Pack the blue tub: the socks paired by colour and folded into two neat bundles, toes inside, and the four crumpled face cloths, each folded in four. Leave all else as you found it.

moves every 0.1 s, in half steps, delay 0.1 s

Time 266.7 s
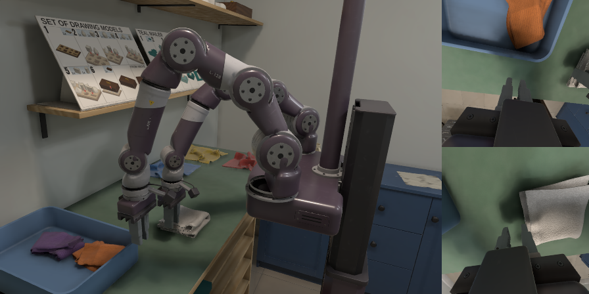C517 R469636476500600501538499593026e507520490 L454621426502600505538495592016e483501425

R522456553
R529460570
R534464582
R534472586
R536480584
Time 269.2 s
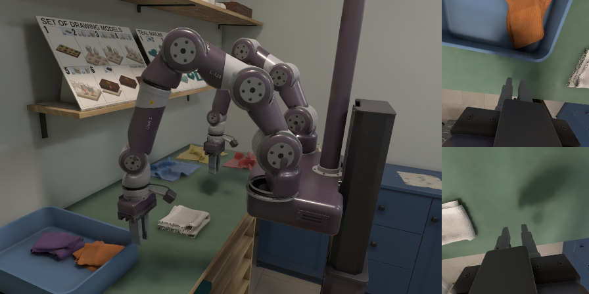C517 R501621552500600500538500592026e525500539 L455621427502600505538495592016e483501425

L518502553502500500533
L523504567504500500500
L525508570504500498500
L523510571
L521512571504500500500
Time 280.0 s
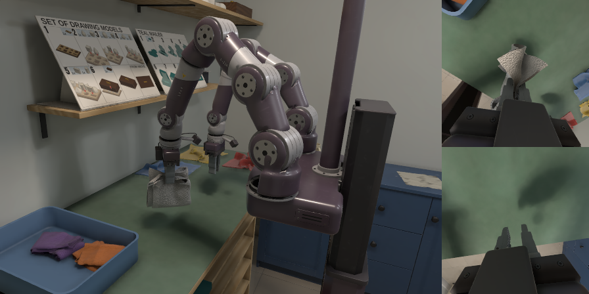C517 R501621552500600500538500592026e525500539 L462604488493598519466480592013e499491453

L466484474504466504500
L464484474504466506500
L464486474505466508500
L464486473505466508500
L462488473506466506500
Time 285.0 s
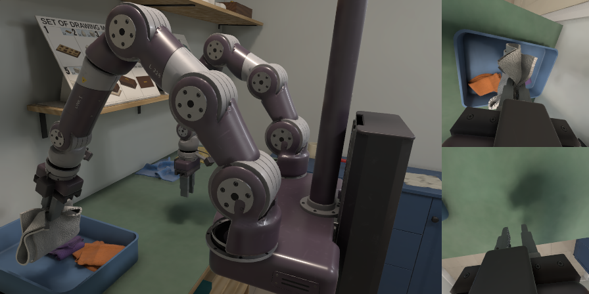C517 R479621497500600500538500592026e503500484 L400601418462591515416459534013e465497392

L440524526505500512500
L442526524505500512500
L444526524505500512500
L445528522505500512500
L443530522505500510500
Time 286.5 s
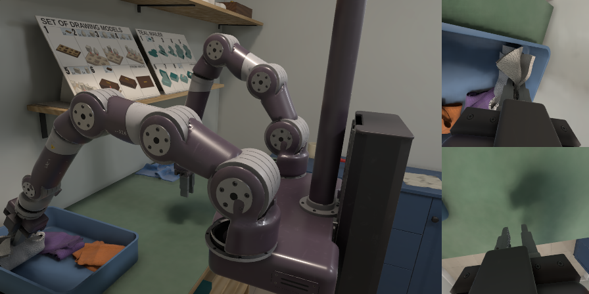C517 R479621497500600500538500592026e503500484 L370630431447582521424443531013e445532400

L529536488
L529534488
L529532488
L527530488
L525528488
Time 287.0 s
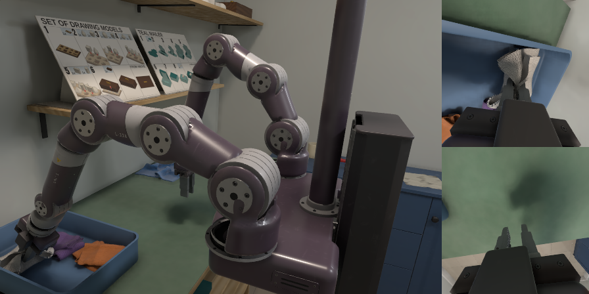C517 R479621497500600500538500592026e503500484 L377640427447582521424443531013e445536400

L521526490
L518520493
L512512495
L508506497
hold
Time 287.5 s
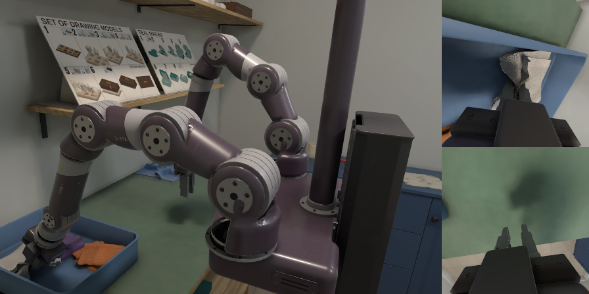C517 R479621497500600500538500592026e503500484 L381645426446582521424442531013e445538400

hold
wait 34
L502498498500500500523
L502496498
L504496498
L504492498500500498500
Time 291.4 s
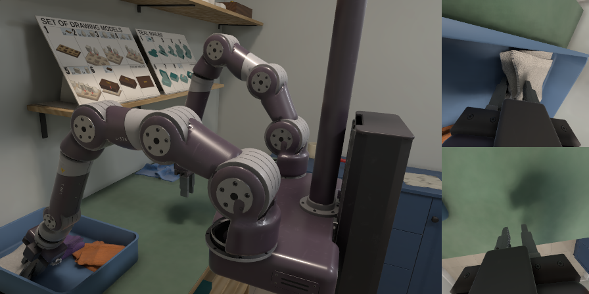C517 R479621497500600500538500592026e503500484 L381645426447582521424443531036e445538400

L508490497
L512492495500500498500
L516496495498500496500
L520496493495500492500
L523496490495500488500
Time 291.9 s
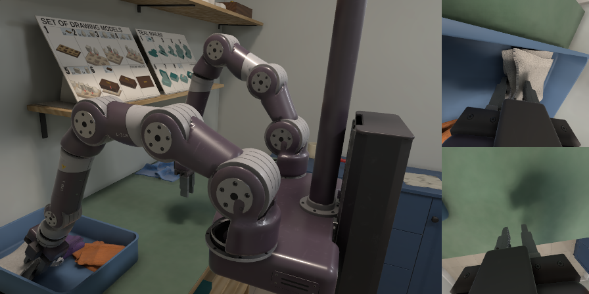C517 R479621497500600500538500592026e503500484 L385644425450584520422446532036e446535400

L529500486495500484500
L533500486493500484500
L533498486493500484500
L533498486493500484500
L531496488495500484500
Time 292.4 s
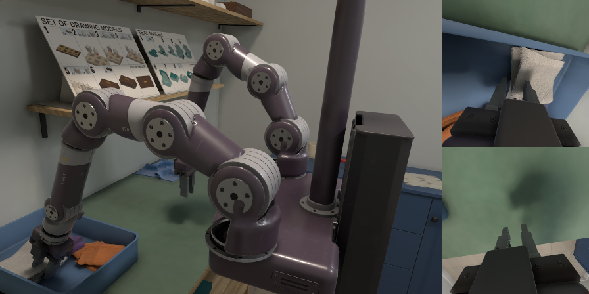C517 R479621497500600500538500592026e503500484 L393644421463592515415460535036e447531399

L527492490495500484500
L519482491495500486500
L514472493495500490500
L510460495495500492500
L506450498495500492500
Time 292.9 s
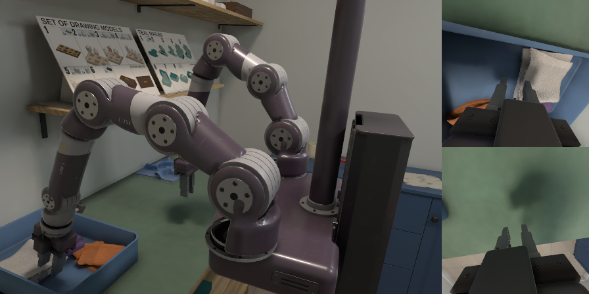C517 R479621497500600500538500592026e503500484 L398638419473596511411471536036e449524399

L502444500498500494500
L500442500500500496500
L494438500500500496500
L492436503
L492444503
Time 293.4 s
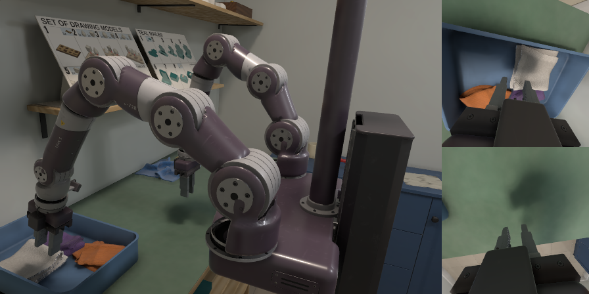C517 R479621497500600500538500592026e503500484 L396622419477597510410475537036e453514397

L494458502
L496476502
hold
hold
hold
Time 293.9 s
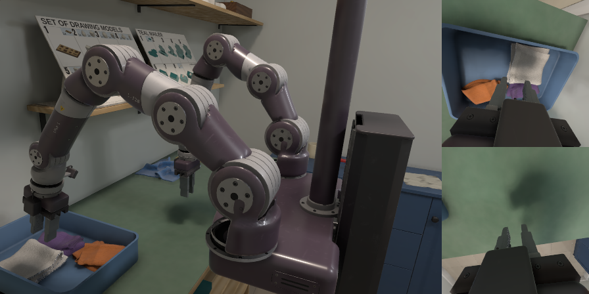C517 R479621497500600500538500592026e503500484 L395616420477597509410475537036e454511396

hold
B500497500
B500492500
L504498502498500500500 B499487500
L504498504 B499481500
B499476499
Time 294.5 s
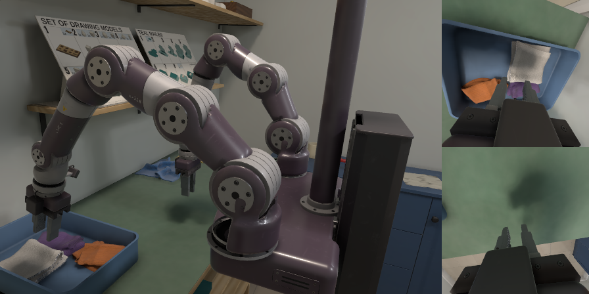C517 R480621500500600500538500592026e505500489 L397616423477597509410476537036e457511401

L502496502500500500500 B499471499
B499466500
B499461500
L504498502 B499456499
B498452499
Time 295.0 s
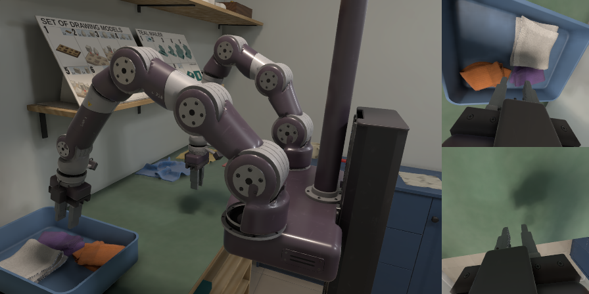C517 R488621517500600500538500592026e513500507 L404616440478597509410476537036e464511420

B498448499
B498444499
B498440499
B498438499
B498435499
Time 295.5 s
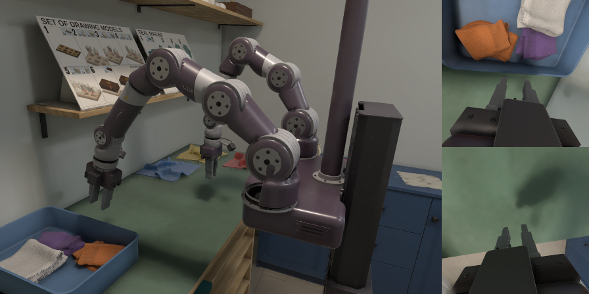C517 R501621546500600500539500592026e526500536 L417616469478597509410476537036e477511449

B498433499
B498431499
B497429498
B497427498
B497427499
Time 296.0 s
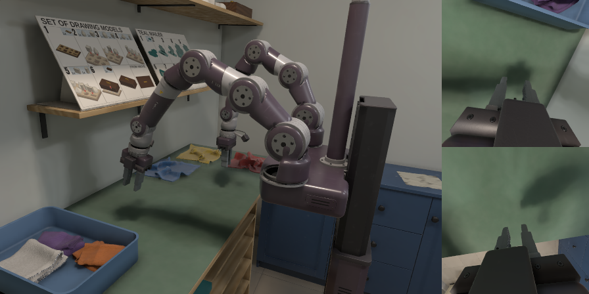C517 R517621581500600500539500592026e543500572 L432616505478597509411476538036e493511485

B498427499
B498428499
B498428499
B497429499
B497430498
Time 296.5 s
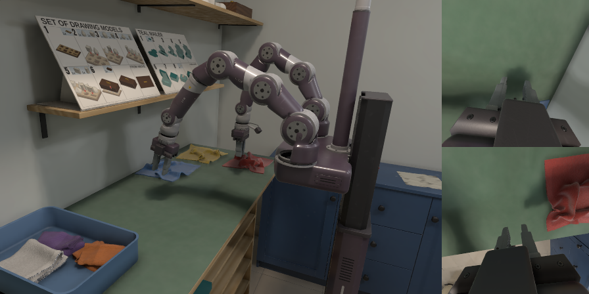C517 R534621618500600500539500592026e560500608 L449616542478597509411476538036e509511521

B498432498
B498434499
B498436499
B498439499
B498443499
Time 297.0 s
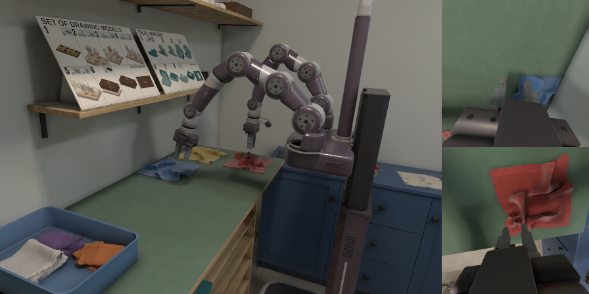C517 R550621652500600500540500592026e575500641 L465616577478597509411476539036e524511555

B498446499
B498450499
B498454499
B499459500
B499464500
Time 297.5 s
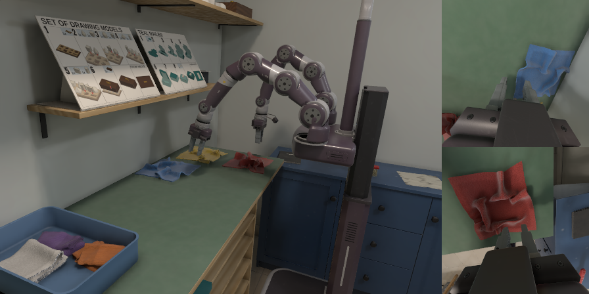C517 R562621678500600500540500592026e587500666 L477616603478597509411476539036e536511579

B499469499
B499473499
B499479500
B499484500
B500489500
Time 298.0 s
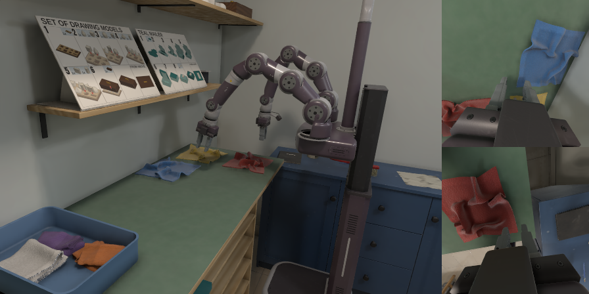C517 R568621691500600500540500591026e593500678 L483616617478597509411476539036e542511592

hold
hold
hold
hold
hold
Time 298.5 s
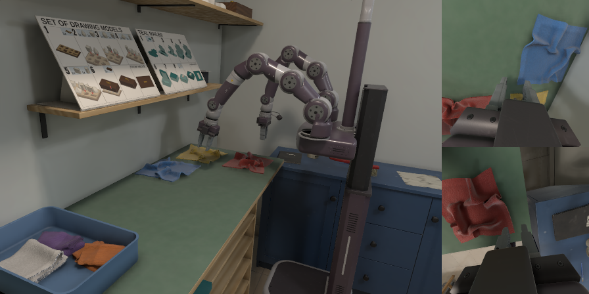C517 R569621692500600500540500591026e593500679 L483616618478597510411476539036e542511593

hold
hold
hold
hold
R504498496500494500516 L522500502500500498506
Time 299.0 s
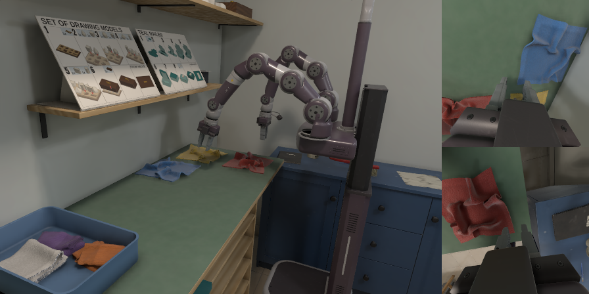C517 R569621693500600500540500591026e593500679 L484616618478597509411476539036e542511593

R506500496500486500500 L545502507
R510502493500478500500 L567504511500498496500
R511502491500472502500 L581504516500498494500
R509504489502470502500 L587506516500498494500
R509504489502470500500 L585508514500498494500
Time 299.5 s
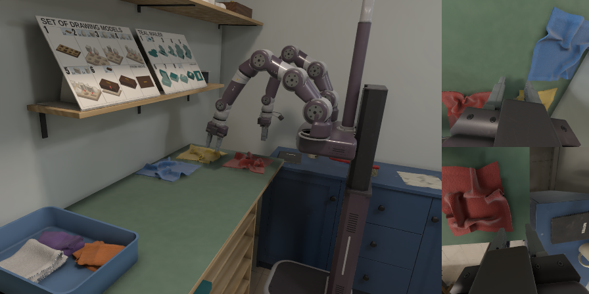C517 R570622691499600500523500597042e593500678 L499618621481598509410479538042e549505596

R509504489500470500500 L581510512500498494500
R509506489500472500500 L579510512502496494500
R509508489502472500500 L575510513501498492500
R509508489502470502500 L571510513499498492500
R509506489500470502500 L567510511500498494500
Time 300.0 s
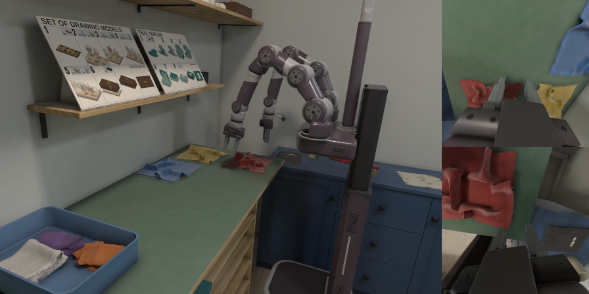C517 R573624688499600501495499600042e592501678 L520621625486599509408484536042e556502601

R509506489500470500500 L563512510500498494500
R509508489500470500500 L557512508500498494500
R509508489500470500500 L555512508500498494500
R509508489502468500500 L551512508500498494500
R509510487502466502500 L547512507
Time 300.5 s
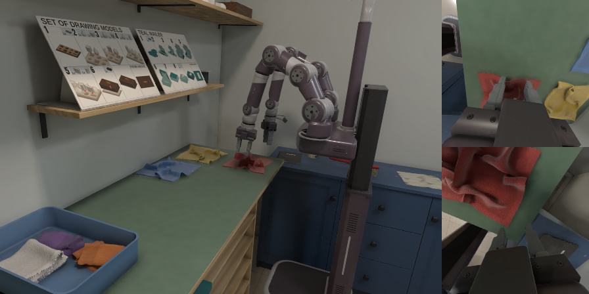C517 R575626686499600501466499594042e591502677 L536624628491599508407489534042e561503606

R509510487502466502500 L544512505500498496500
R511510489502466500500 L540510505
R511512489502466500500 L538512505500498498500
R509514487500466500500 L538514505498498498500
R509514487500466500500 L536516505498498496500
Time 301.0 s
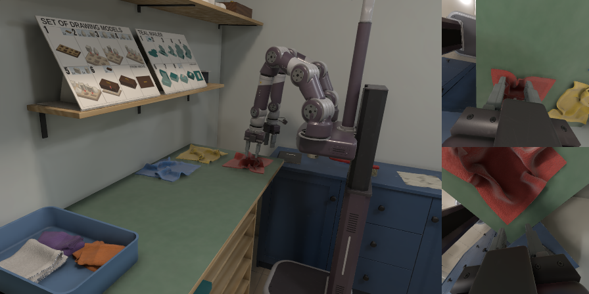C517 R577630683497600501437497578042e589504677 L547628630493600507406491532042e565504611

R509516489502466502500e484514501 L534518504
R509520489502466502500e482518501 L534520504500498498500
R509524489502466500500e478522502 L534524504500498498500
R507532487502466500500e474530504 L534538502500498498500
R505538488502468502500 L532548502498498498500
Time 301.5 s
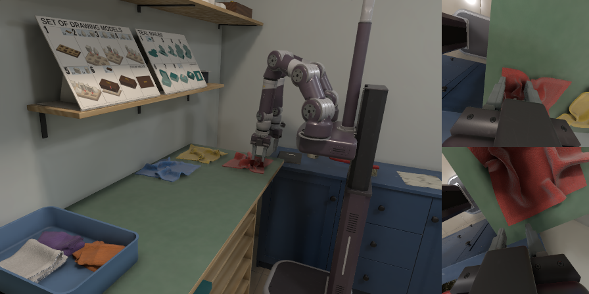C517 R579636680497600501415497553042e584510678 L556634632496600506405494531042e568510617

R505536490502472502500 L526546500498498498500e498540534
R505528492502480502500 L518534501e498532526
R504516494 L510518499e499518514
R502504496500498500500 Le498506504
L502498498
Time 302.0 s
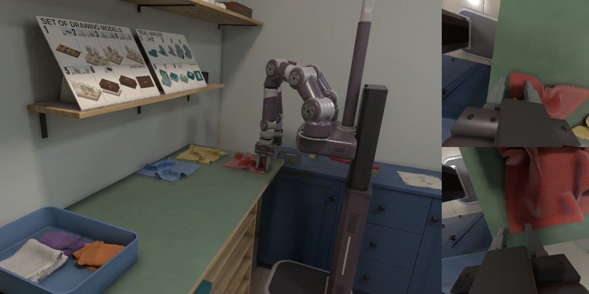C517 R580644679496600502407495536042e580517678 L561644632497600505405496530042e567517623

hold
hold
hold
R500498496
hold
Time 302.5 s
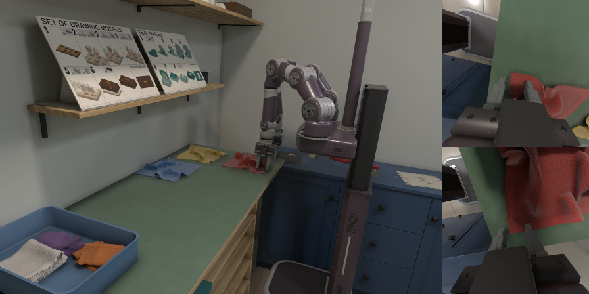C517 R580644678496600501407496536042e580517678 L561644632497600505405495530042e567517623

hold
hold
R502502498 L500504498
R502508498 L500508498
R500514498502498500500 L500512500
R500516498 L502518500
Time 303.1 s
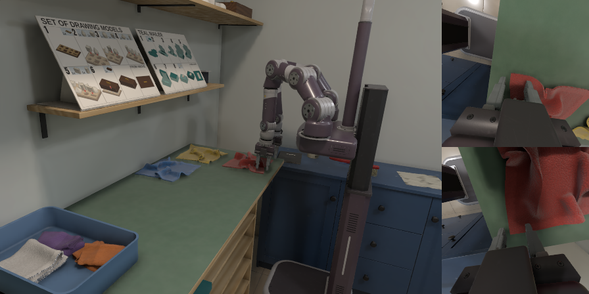C517 R580645678496600502407496536042e579519678 L561645632497600505405495530042e567519623

R502518498500498500500 L502520498
R502518498 L500518498
R502514498 L500514498
R502510498 L500510500
hold
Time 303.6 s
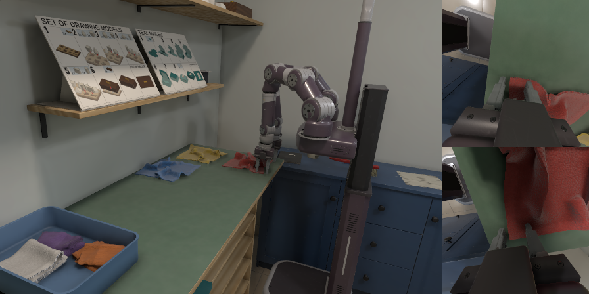C517 R580650678496600502406496535042e577523679 L561650632497600505405496530041e566523625

hold
hold
R502502498500498500492 L500502500500500498492
hold
R502502498500500498492 L500502498500500500492
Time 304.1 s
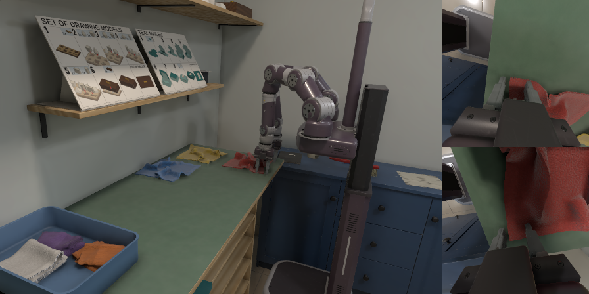C517 R579650678495600502406494534035e577524679 L560650633497600505405495530034e565523625

R504502498500500498492 L504502496500500500492
R506502498498500498492
R508502497498500498492 L506502496498500498492
R508502497500500498492
R506502498500500498492 L506504496500500498492
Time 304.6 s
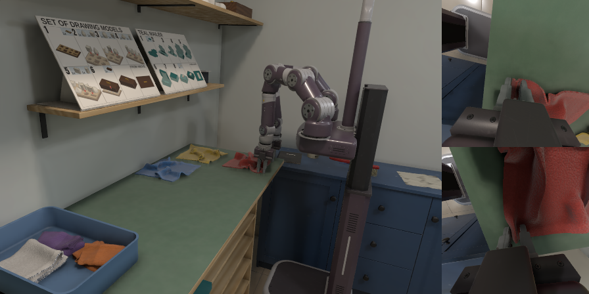C517 R579650678495600502406494534017e578523679 L560650633496600505405495530019e566523625

R506502496500500498492
L504504496498500498495
R506504498500500498496
L506504496500500498497
R506504498498500498497
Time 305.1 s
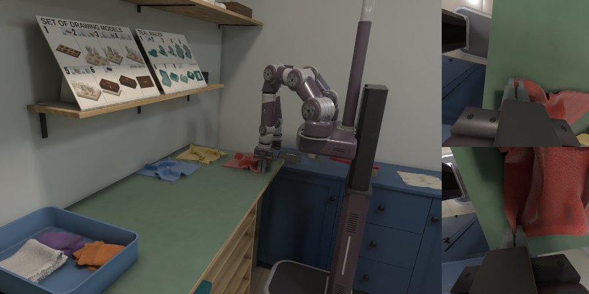C517 R579650678495600502406494534007e578523679 L560650633497600505405495530006e566523624

hold
hold
L504504496498500500497
R504502498500500498497
hold
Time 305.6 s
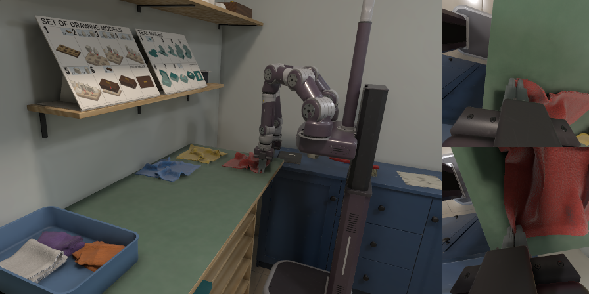C517 R579650678495600502406495534006e578523679 L560650633496600505405495530005e566523625

R504504498
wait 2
L504504496498500498500
R504502498498502496500
hold
R504504498500500498500
